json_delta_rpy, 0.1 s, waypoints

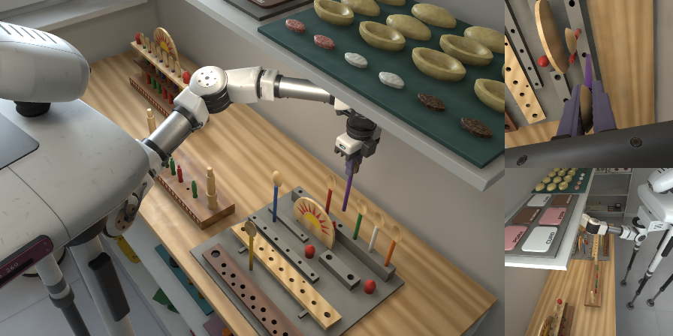R 756 -304 263, 0 0 -100, 98 -20 0, 9. Base. Camera -81 -675 1101, 55 47 -69, 65 -76 0

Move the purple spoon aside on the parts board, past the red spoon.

{"arm": {"position": {"x": 33.4, "y": 57.5, "z": -12.6}, "rotation": {"roll": 0.0, "pitch": -0.1, "yaw": -0.5}, "grip": 0.00}, "base": {"forward": -0.5, "left": 0.1, "turn_left": 0.0}}
